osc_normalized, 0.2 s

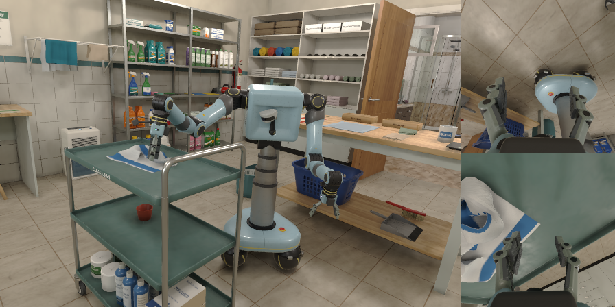R 617 -571 870, 18 -15 -97, 97 18 15, 62. L 450 241 561, -23 0 -97, 0 -100 0, 104. Camera 1790 -269 1233, -96 2 -27, 0 100 6

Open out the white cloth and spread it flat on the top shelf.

[-0.003, 0.002, -0.083, 0.060, 0.088, 0.020, -0.20, 0.000, 0.000, 0.000, 0.000, 0.000, 0.000, -1.00]
